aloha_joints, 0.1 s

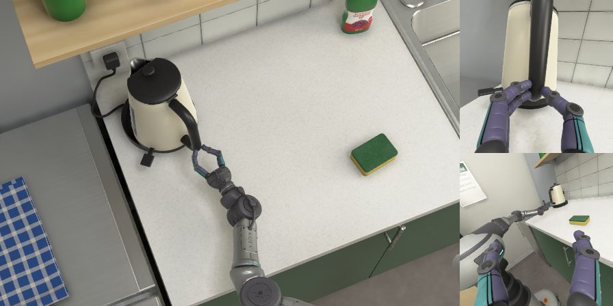R joints 124 37 45 74 30 -84 5, 360 -88 1121, -28 96 -7, 92 25 -29, 83, tips 0 -50 96, 8 49 97, -8 49 97. L joints 114 101 54 75 151 -38 -150, 277 681 1005, 53 84 9, 85 -53 0, 11, tips 0 11 96, 8 -11 97, -8 -10 97. Torso joints 286. Camera -338 330 2589, 37 17 -91, 40 -92 -1
[1.982, 1.770, 0.937, 1.313, 2.643, -0.665, -2.615, 0.13, 0.000, 0.011, 0.096, 0.008, -0.011, 0.097, -0.008, -0.010, 0.097, 2.165, 0.649, 0.783, 1.285, 0.522, -1.459, 0.086, 1.00, 0.000, -0.050, 0.096, 0.008, 0.049, 0.097, -0.008, 0.049, 0.097, 0.286]

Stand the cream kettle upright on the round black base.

[1.983, 1.710, 0.891, 1.217, 2.626, -0.638, -2.533, 0.12, 0.000, 0.011, 0.096, 0.008, -0.010, 0.097, -0.008, -0.010, 0.097, 2.165, 0.648, 0.783, 1.284, 0.522, -1.459, 0.086, 1.00, 0.000, -0.050, 0.096, 0.008, 0.049, 0.097, -0.008, 0.049, 0.097, 0.286]
